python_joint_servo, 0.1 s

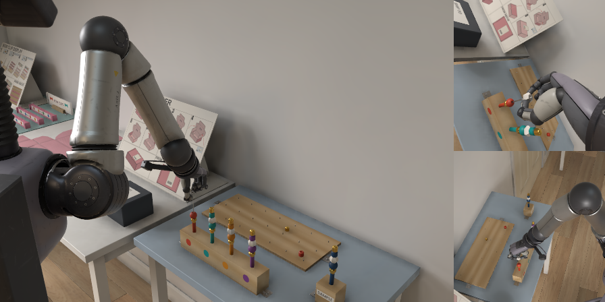R joints 154 -5 -24 141 -38 26 39, 397 -256 153, 0 0 -100, 98 -22 0, 7, tips 14 24 91, 15 51 92, 5 37 59, -8 35 53. Torso joints 786. Base. Camera -625 -527 764, 90 16 -41, 17 -99 -1
arm.servo_j([2.696, -0.088, -0.413, 2.453, -0.668, 0.451, 0.674])
arm.gripper.move(0.007)
arm.move_thumb(0.014, 0.024, 0.091)
arm.move_index(0.015, 0.051, 0.092)
arm.move_middle(0.005, 0.037, 0.059)
arm.move_ring(-0.008, 0.035, 0.053)
torso.move(0.786)
base.move(0.000, 0.000, 0.000)

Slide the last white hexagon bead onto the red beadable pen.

arm.servo_j([2.648, -0.099, -0.414, 2.448, -0.637, 0.491, 0.662])
arm.gripper.move(0.005)
arm.move_thumb(0.014, 0.026, 0.090)
arm.move_index(0.015, 0.049, 0.091)
arm.move_middle(0.005, 0.037, 0.060)
